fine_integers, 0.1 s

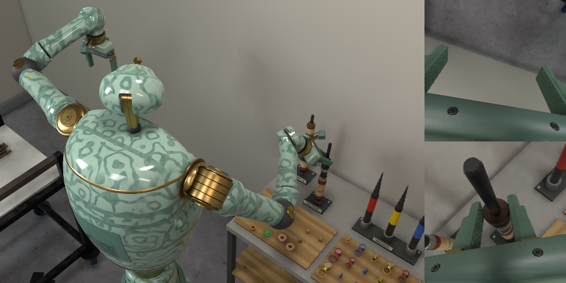R 597 -381 256, 54 -54 -65, -69 -72 1, 31. L 372 460 478, 0 0 -100, 0 100 0, 110. Base. Camera -656 -718 1536, 60 40 -69, 55 -84 -1
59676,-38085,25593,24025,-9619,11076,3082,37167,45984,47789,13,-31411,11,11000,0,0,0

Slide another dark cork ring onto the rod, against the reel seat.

59687,-38035,24020,24073,-9632,11008,2152,37230,45946,47799,12,-31410,3,11000,-2,-14,0
